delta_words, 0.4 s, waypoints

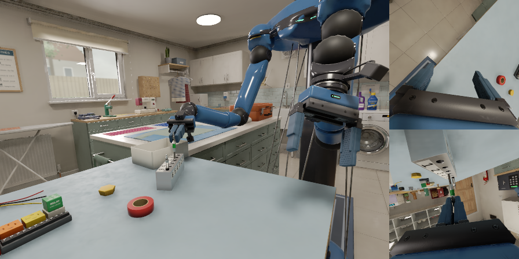R -70 126 614, -19 31 -93, 98 -1 -20, 9. L 235 113 353, -31 87 -38, -95 -30 10, 94. Camera 256, -1 17 99, 100 4 0

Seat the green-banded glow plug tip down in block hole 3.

R down 18 near 1 tipright 1 close 9
